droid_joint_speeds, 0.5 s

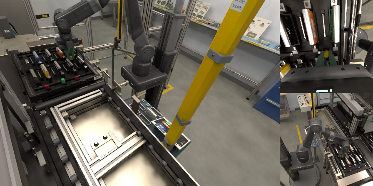R joints 11 31 87 0 61 73, 513 -152 211, 0 0 -100, -99 -11 0, 14. Torso joints 438. Base. Camera 652 712 686, -49 -56 -67, -82 56 13

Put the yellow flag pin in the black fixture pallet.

[0.00, 0.00, 0.00, 0.00, 0.00, 0.00, 0.77, 0.000, 0.000, 0.000, 0.000]
